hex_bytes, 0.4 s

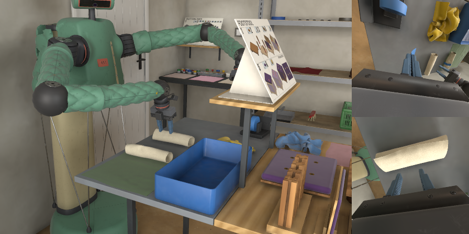R -38 511 1506, 13 97 22, 87 0 -49, 45. L 309 385 1700, -19 93 -32, -52 -37 -77, 2. Base. Camera 1385, 1 28 96, 100 -2 0

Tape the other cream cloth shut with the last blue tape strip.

80080080080080080097447AA819C44E38207B0FFF800800800
